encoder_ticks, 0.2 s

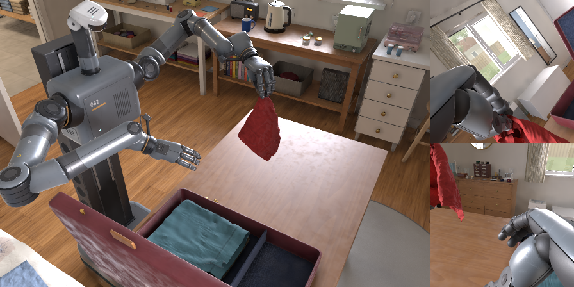R joints 61 67 -56 135 -139 53 -79, 451 36 238, 13 61 -78, 98 6 20, 70, tips 17 3 123, 27 90 125, 6 90 124, -16 90 121. L joints 26 113 -13 121 103 -20 14, 597 284 423, 48 -24 -84, -75 38 -54, 0, tips 15 -37 124, 24 -50 125, 6 -50 125, -13 -47 121. Torso joints 607. Base. Camera 1116 -671 1054, -48 62 -62, 80 60 -2
2747,2813,1413,3585,469,2645,1147,70,17,3,123,27,90,125,6,90,124,-16,90,121,2340,3330,1900,3430,3216,1816,2206,0,15,-37,124,24,-50,125,6,-50,125,-13,-47,121,607,0,0,2048

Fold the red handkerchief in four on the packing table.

2747,2814,1413,3585,469,2645,1147,70,17,3,123,27,89,125,6,90,125,-16,90,121,2339,3331,1900,3431,3215,1817,2207,0,21,-73,107,22,-29,115,6,-39,120,-12,-47,121,607,0,0,2048
